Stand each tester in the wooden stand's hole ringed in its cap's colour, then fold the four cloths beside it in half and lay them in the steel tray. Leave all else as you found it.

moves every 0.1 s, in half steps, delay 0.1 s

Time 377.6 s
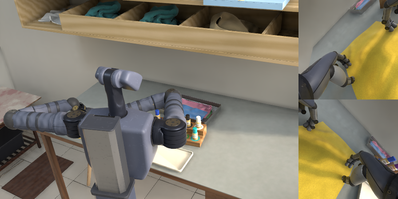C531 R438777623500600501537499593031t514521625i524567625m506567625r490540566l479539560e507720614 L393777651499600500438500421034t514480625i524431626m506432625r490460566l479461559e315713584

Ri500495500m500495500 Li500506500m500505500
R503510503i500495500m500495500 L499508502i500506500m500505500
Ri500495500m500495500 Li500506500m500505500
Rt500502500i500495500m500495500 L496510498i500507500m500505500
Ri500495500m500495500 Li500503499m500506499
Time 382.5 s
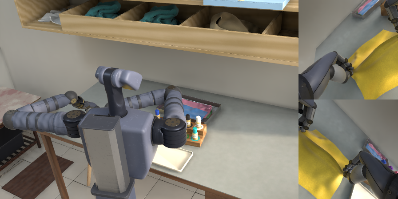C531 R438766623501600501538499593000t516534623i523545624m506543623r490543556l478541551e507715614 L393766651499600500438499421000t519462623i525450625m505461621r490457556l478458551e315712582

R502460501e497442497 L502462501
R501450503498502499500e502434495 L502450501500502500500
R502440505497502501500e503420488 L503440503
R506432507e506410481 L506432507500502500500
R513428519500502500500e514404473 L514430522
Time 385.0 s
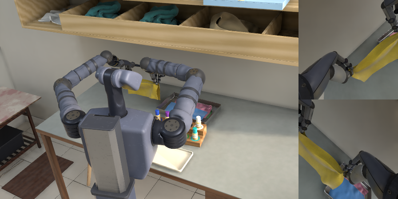C531 R491733687509599513540485590000t516534623i523545624m506542622r490543556l478541551e537689603 L446734715509599512435515426000t519462623i525450625m505461621r490457556l478458551e367704639

R582500488503502497500 L585500492
R583500480 L584500483503500499500e556492512
R582502477503500499500 L584500478503502499500e555490509
R581502475503500499500 L585500476e553492504
R581500475503502499500 L582500477503502499500e556492503
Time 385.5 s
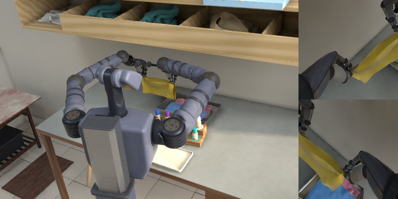C531 R514734684510598515541482589000t516534623i523545624m506542622r490543556l478541551e553691594 L469734713510598515434518427000t519462623i525450625m505461621r490457556l478458551e383702644

R581500475 L582500477503502497500
R581500475501502498500e546504450 L582500477
R581502475e542502451 L582502477
R581500475501500498500 L582500477503500499500
R576500477503500499500 L578500478
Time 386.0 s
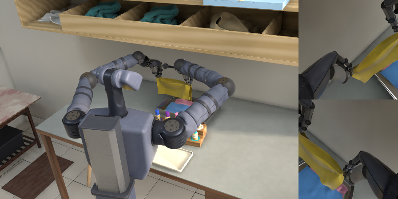C531 R537734678512598517542480588000t516534623i523545624m506542622r490543556l478541551e567693581 L493735707511598516434519428000t519461623i525450625m505461621r490457556l478458551e401701644

R569500478503502499500 L571502479503502499500
R560500483 L560502483
R550500487 L551500488502500496500
R540500489 L539500491
R531500490501500498500e509496480 L530500491
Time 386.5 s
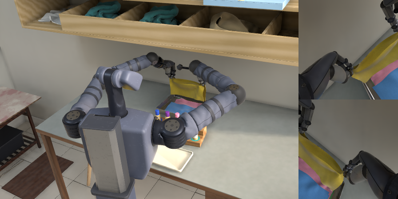C531 R555734673512598518543478588000t516534623i523545624m506542622r490543556l478541551e575696569 L511735703513598518433521429000t519461623i525450625m505461621r490457556l478458551e417702641

R520500494e506496485 L520500494
R511498496 L512498497
R505500498 L504500500
hold
hold
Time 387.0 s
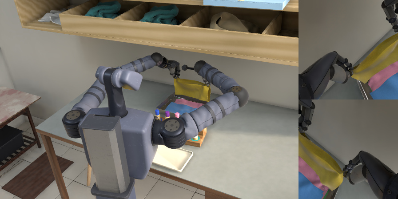C531 R561734671513597518542478588000t516534623i523545624m506542622r490543556l478541551e577696566 L517735701513598518433522429000t519461623i525450625m505461621r490457556l478458551e422702640

R498500499
hold
hold
hold
hold
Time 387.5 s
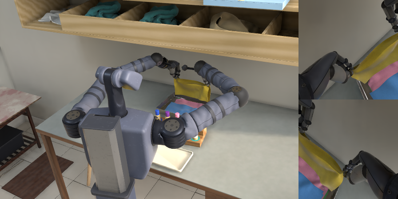C531 R561735671513597518542478588000t516534623i523545624m506542622r490543556l478541551e577696566 L517735701513598518433522429000t519461623i525450625m505461621r490457556l478458551e422702640

hold
hold
hold
hold
hold
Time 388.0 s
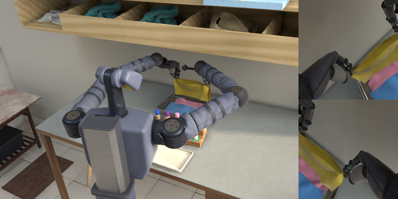C531 R561735671513597518542478588000t516534623i523545624m506542622r490543556l478541551e577696566 L517735701513598518433522429000t519461623i525450625m505461621r490457556l478458551e422702640

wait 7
R501502498 L498500499
R503504499 L497504501
R503506499 L497506501
R503508499 L497508503
R501508498 L497508503
R501508498 L497508501
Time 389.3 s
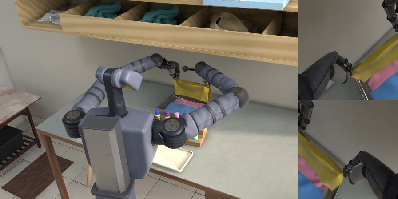C531 R561736671513597518542478588000t516534623i523545624m506542622r490543556l478541551e577697566 L516737702513598518433522429000t519461623i526450625m505461621r490457556l478458551e422703640

R501506498 L497506501
R501504498 L497504501
R501502498
L499502502
hold
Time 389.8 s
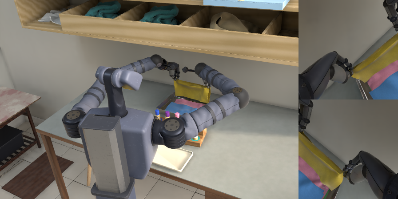C531 R561737671513597518542478588000t516534623i523545624m506542622r490543556l478541551e577698566 L516738702513597518433522429000t519461623i526450625m505461621r490457556l478458551e421703640

hold
hold
R504502502 L499500502
R505504504 L502504505
R507508510501500498500 L507510510503502499500
R511514514503500499500 L510514513
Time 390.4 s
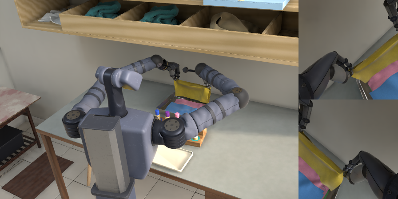C531 R562738671513597518543478588000t516534623i523545624m506542622r490543556l478541551e577698566 L517739703513597518433522429000t519461623i526450625m505461621r490457556l478458551e422704640

R511524514 L509522515
R509532510 L507530510
R501534498 L498536499e498508504
R490532487498500499500 L490534489499500502500e483506508
R482526477495500502500 L482524477497498503500
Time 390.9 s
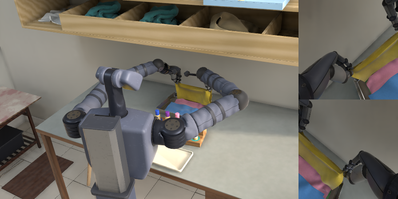C531 R563746673513597519543477588000t516534623i523545624m506542622r490543556l478541551e577701567 L518747704513597519433523429000t519461623i526450625m505461621r490457556l478458551e425707639

R479520469494500504500 L476520470494498504500
R477518468493500506500e506498487 L476518470493500506500
R479518469493500506500e505498489 L476518470493500506500
R481518470493500506500e505502489 L476518470493500506500
R478518471491500505500e504502491 L476518470490500507500
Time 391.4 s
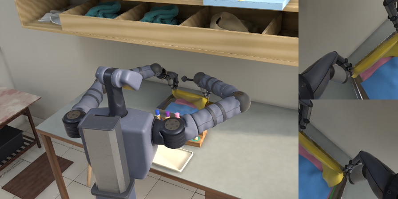C531 R557752665509599513544484589000t516534623i523545624m506542622r490543556l478541551e579702564 L512752696509599513433516428000t519461623i526450625m505461621r490457556l478458551e417708642

R478518471491500505500e504502491 L476518470490500507500
R478520471490500507500e504502491 L478518471490500507500
R480522471490500507500e503502493 L478522471490500507500
R482524472490500507500 L480524471490502507500
R482526472490500507500 L479526473490502507500
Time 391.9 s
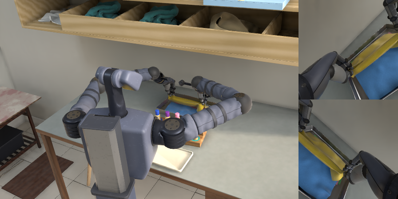C531 R551757657504600505544494589000t516534623i523545624m506542623r490543556l478541551e580703562 L506758688504600505432506427000t519461623i526450625m505461621r490457556l478458551e411709643

R481528474490500507500 L481526474490500507500
R482528477490500507500 L482528477490500507500
R486528478490500507500 L483528479490500507500
R488524484493498506500 L488524484493500506500
R492520488494498504500 L492520488496500505500
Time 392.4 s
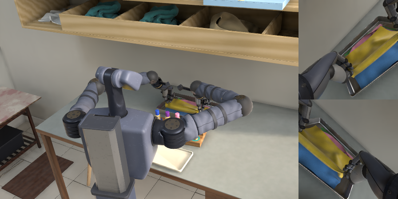C531 R546765650498600497545504589000t516534623i524545624m506543623r490543556l478541551e580705561 L501765681498600496432496427000t519461623i526450625m505461621r490457556l478458551e407711644

R495514491 L495514491497500503500
R498508495 L496510494
R499504497
hold
hold
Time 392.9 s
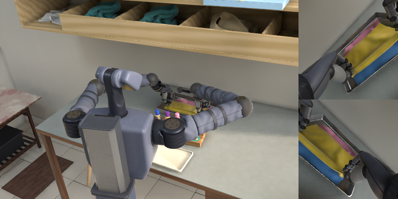C531 R545768648496600494544507590000t516534623i524545624m506543623r490543556l478541551e580706561 L500768679496600494432493427000t519461623i526450625m505461621r490457556l478458551e407713644

R498498499 L498498499499500502500
R497498497499500502500 L497498497
R496498494 L496498494e496492500
R493498490 L492498492e491490500
R492498488497500501500 L491496490497500501500
R494496489 L491498490
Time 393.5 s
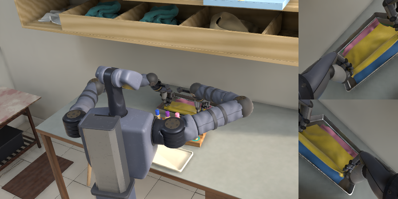C531 R544768647496600494544507590000t516534623i524545624m506543623r490543556l478541551e581706560 L499768678496600494432493427000t519461623i526450625m505461621r490457556l478458551e406711644

R496496494 L494496495
R497498497 L495498496
hold
R499500497 L500500500
hold
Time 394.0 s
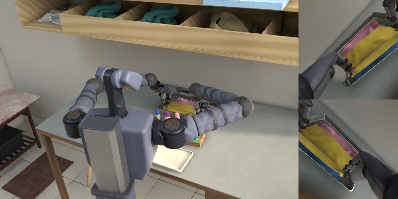C531 R543767645495600493544508589000t516534623i524545624m506543623r490543556l478541551e581706560 L498767676495600493432491427000t519461623i526450625m505461621r490457556l478458551e405711644

hold
R500496500 L500496500
R501492503 L499492502
R503484503503500499500e497488501 L501484503503500499500
R503476503503500497500 L503478503503500497500
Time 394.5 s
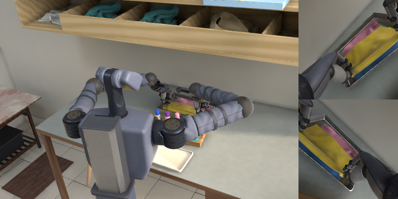C531 R543767645495600493544508589000t516534623i524545624m506543623r490543556l478541551e581706560 L498767676495600493432491427000t519461623i526450625m505461621r490457556l478458551e405711644

R505466504504500495500 L504468506503500497500
R506460507506500496500 L505460509506500496500
R507456510506500496500 L507454510506500496500
R508452512506500496500 L508452512507500494500
R511452516507500494500 L511452516509500495500e503472497
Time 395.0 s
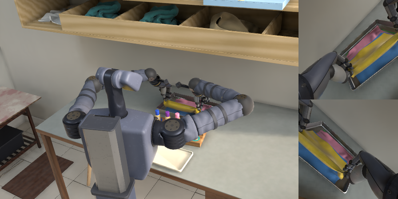C531 R545757647498600498544503590000t516534623i524545624m506542623r490543556l478541551e581703559 L500757678498600497432497427000t519461623i526450625m505461621r490457556l478458551e405707644

R512454516510500493500 L512454518510500493500
R515454520510500493500 L513456519510500493500
R517456521510500493500 L514456522510500493500
R518458523510500491500 L517458525510500493500
R521462527510500491500 L520464529510500491500
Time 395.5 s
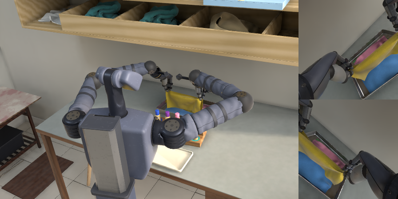C531 R549744653504600506544493589000t516534623i523545624m506542623r490543556l478541551e580699559 L503745684504600506432507427000t519461623i526450625m505461621r490457556l478458551e406701644

R523470532510500491500 L523472532512500492500
R526478536512500492500 L523480537512500492500
R527486538512500492500e496496509 L526486540512500492500
R529492539510500491500e495496511 L529492539510500491500
R529496539510500491500e494500513 L528498541512500492500
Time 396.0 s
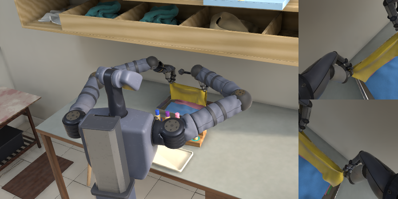C531 R555737662512598516543480588000t516534623i523545624m506542622r490543556l478541551e579697562 L510737693511598516433520428000t519461623i526450625m505461621r490457556l478458551e412701643

R529504539510500491500 L526504540512500492500
R525516533510500493500 L523518532510500493500
R520532524509500495500 L517530525507500494500
R511540514506500496500 L511540516506500496500e512516499
R504540506 L503540508e502514501
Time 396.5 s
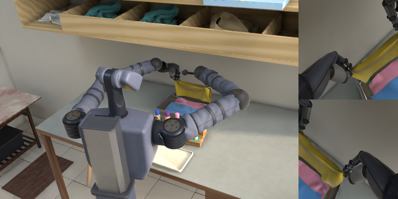C531 R563740672518595525542470586000t516534623i523545624m506542622r490543556l478541551e578700565 L517741703518595524434530431000t519461623i526450625m505461621r490457556l478458551e419706641

R500536500 L499532502
R500528500 L498526499
R501520498 L500518500
R501512498 L500510500
R500506500501500498500 L500504500
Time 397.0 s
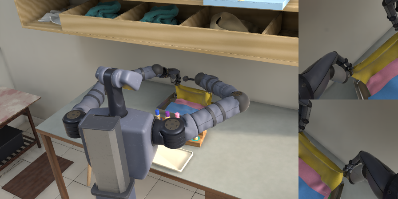C531 R563748673519595526542469585000t516534623i523545624m506542622r490543556l478541551e578703566 L518749704518595526435532431000t519461623i526450625m505461620r490457556l478458551e420710641

hold
hold
hold
hold
hold
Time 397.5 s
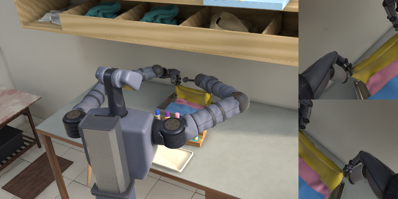C531 R563749674519595526541468585000t516534623i523545624m506542622r490543556l478541551e578704566 L518749705518595526435532431000t519461623i526450625m505461620r490457556l478458551e420710641

hold
hold
R499500497 L496502498
R496504494 L495504496
R492508488499500502500 L491508490
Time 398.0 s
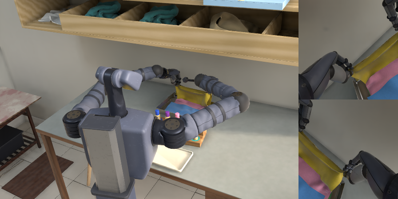C531 R563749673519595526541468585000t516534623i523545624m506542622r490543556l478541551e578704566 L518750704518595526435532431000t519461623i526450625m505461620r490457556l478458551e420710641

R489512484497500503500 L489512486497500501500
R487514479497500503500 L485516480497500503500
R483516475494500504500 L483516475494500504500
R480516471494498504500 L479516473493500506500
R480516471493498506500 L477514472493500506500
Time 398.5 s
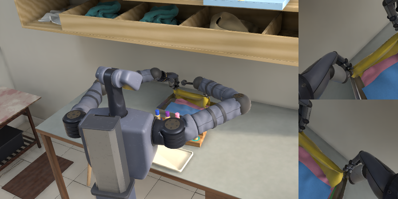C531 R559753668516596523542472586000t516534623i523545624m506542622r490543556l478541551e579705564 L514754699516596523434528430000t519461623i526450625m505461621r490457556l478458551e415711643

R480516471493500506500 L478514471493500506500
R480516471491500505500e504496491 L480514471493500506500
R480516471491500505500e504496491 L479516473491500505500
R480516471491500505500e504500491 L477516472490500507500
R480518471490500507500e500500496 L477518472490500507500
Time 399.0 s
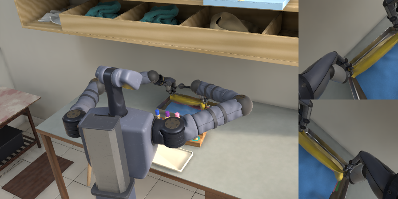C531 R553757660512598516543480588000t516534623i523545624m506542622r490543556l478541551e580705562 L508758691512598516433520428000t519461623i526450625m505461621r490457556l478458551e409711644

R482518472490500507500 L481518474490500507500e484498502
R482518472490500507500e502502495 L481518474490500507500e487492501
R481520474490500507500 L481518474490500507500
R483524475490500507500 L483522475490500507500
R484520477493500506500 L484520477492500508500
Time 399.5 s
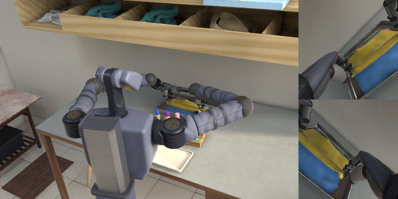C531 R548763652505600508544491589000t516534623i523545624m506542623r490543556l478541551e581706560 L503763683506600507432509427000t519461623i526450625m505461621r490457556l478458551e405711644

R485520480494500504500 L485520480
R489516484495500502500 L489516484497500503500
R491510490 L491512490
R496506494499500502500 L495506496497500501500
L499502497
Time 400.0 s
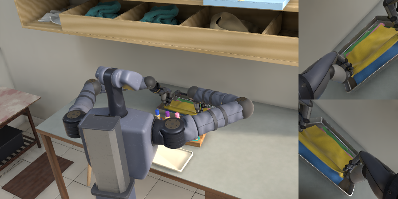C531 R545767647503600503544496589000t516534623i523545624m506542623r490543556l478541551e581707559 L499768678502600503432504427000t519461623i526450625m505461621r490457556l478458551e402712645

hold
R500500500
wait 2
R502496501 L501496503
R503492503 L502492505
R506486507501500498500 L505486509
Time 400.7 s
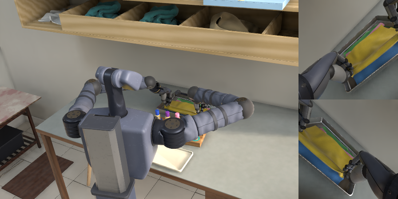C531 R545767647502600503544496589000t516534623i523545624m506542623r490543556l478541551e581707559 L500767678502600503432504427000t519461623i526450625m505461621r490457556l478458551e402712645

R508480512 L508482512503502499500
R512474518503500499500 L512474516503500497500
R514468522505500498500 L514468522503500497500
R518464523506500496500 L515464524505500498500
R520464524 L517464525505500498500
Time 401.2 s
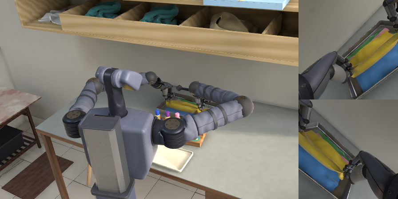C531 R548760652504600506545493589000t516534623i523545624m506542623r490543556l478541551e581705560 L503761683504600505432506427000t519461623i526450625m505461621r490457556l478458551e405710644

R521464527503500499500e495480506 L518464528503500497500
R520464529e494480508 L520466529e527482494
R521466527501500498500 L520466529
R519464526 L520464529503500499500
R518462523501500498500 L517462525
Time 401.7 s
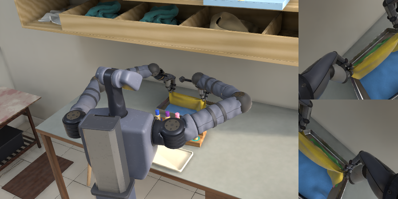C531 R554751660505600508544491589000t516534623i523545624m506542623r490543556l478541551e579701562 L508751691505600507432509427000t519461623i526450625m505461621r490457556l478458551e412706643

R515458520 L513458521
R510454513499500502500 L508454512497500501500
R503454503497500503500 L502454505496500505500
R495458491494500504500 L494458493493500506500
R487466481491500505500 L487464481493500506500
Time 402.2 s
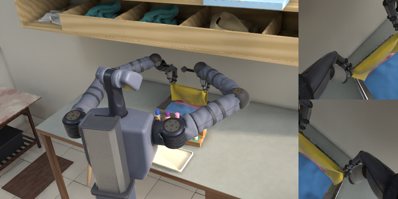C531 R556739663504600506544493589000t516534623i523545624m506542623r490543556l478541551e578698565 L511739694504600505432506427000t519461623i526450625m505461621r490457556l478458551e419702641

R478478471491500505500 L478478471493500506500
R472492464493498506500e504490486 L472492465493500506500e464486506
R472502464493500506500e505492485 L472502465493500506500e466488507
R478508466493500506500 L475508467493500506500e472494505
R485516476494500504500 L483514475494500504500
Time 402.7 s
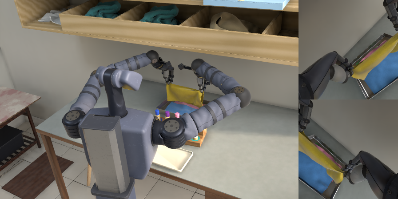C531 R550736654499600499545501590000t516534623i524545624m506542623r490543556l478541551e578695562 L505736686499600499432498427000t519461623i526450625m505461621r490457556l478458551e414697642

R490518487495500502500 L490518487495500502500
R494516493 L495518496
R499512497 L496512498
R501506498499500502500 L498506499499500502500
hold
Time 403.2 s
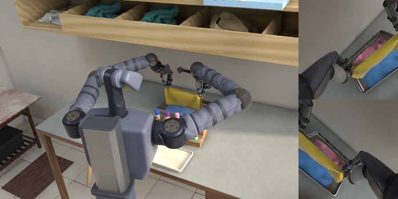C531 R548740652497600496544505590000t516534623i524545624m506542623r490543556l478541551e579696561 L502740683497600496432495427000t519461623i526450625m505461621r490457556l478458551e410699642

hold
hold
hold
hold
hold
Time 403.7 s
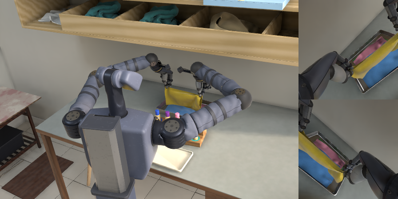C531 R548740651497600496544505589000t516534623i524545624m506542623r490543556l478541551e579696561 L502740683497600495432495427000t519461623i526450625m505461621r490457556l478458551e411699642

hold
hold
hold
hold
hold
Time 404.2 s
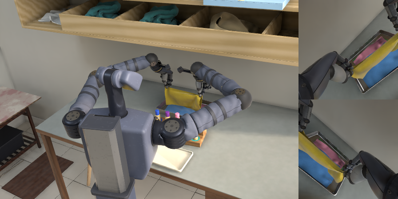C531 R548740651497600496544505589000t516534623i524545624m506542623r490543556l478541551e579696561 L503740683497600495432495427000t519461623i526450625m505461621r490457556l478458551e411699642

hold
hold
hold
hold
hold
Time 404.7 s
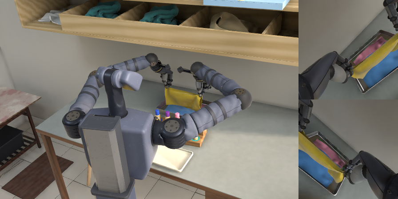C531 R548740651497600496544505589000t516534623i524545624m506542623r490543556l478541551e579696561 L503740683497600495432495427000t519461623i526450625m505461621r490457556l478458551e411699642

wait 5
R498502499 L498502499
R499506497 L499506497
R499514497497500501500 L497514497497500501500
R497520497 L497520497
R495528496497500503500 L495526496497500503500
R496534494497500503500 L495532496497500503500
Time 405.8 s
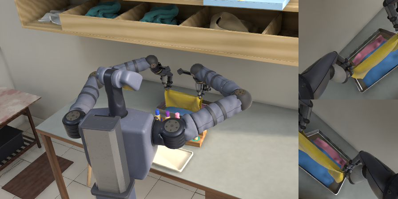C531 R547743651496600494544507589000t516534623i524545624m506542623r490543556l478541551e579697561 L502743682496600494432493427000t519461623i526450625m505461621r490457556l478458551e410700643

R501534498497500503500 L500534500497500503500
R506532507497500503500 L506532507497500503500
R512528516 L512526516
R519522526e494500513 L517522525
R521518527 L519518526e532508492
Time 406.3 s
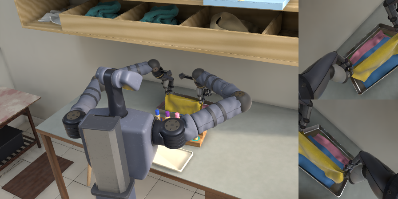C531 R549752653494599491544510589000t516534623i524545624m506542623r490543556l478541551e579701563 L503752684494599491432489427000t519461623i526450625m505461621r490457556l478458551e413705643

R519514526501498498500 L519516526503500499500e532506492
R519518526503498497500 L518518528
R519520526505500498500 L516522527503500497500
R519520526505500498500 L519520526506500496500
R517520525504500495500 L517520525506500496500
